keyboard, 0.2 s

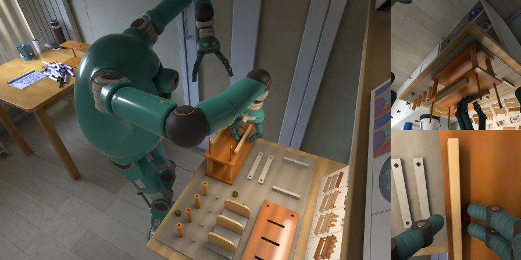R 144 616 655, -9 99 5, -88 -10 47, 25, tips 0 -21 145, 12 21 146, -12 20 146. L 43 503 900, 10 87 -49, 99 -3 16, 126, tips 0 75 145, 12 -74 147, -12 -74 147. Base. Camera 753, -3 66 75, 100 5 0

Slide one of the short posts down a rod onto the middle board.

R> a1 r8 s1
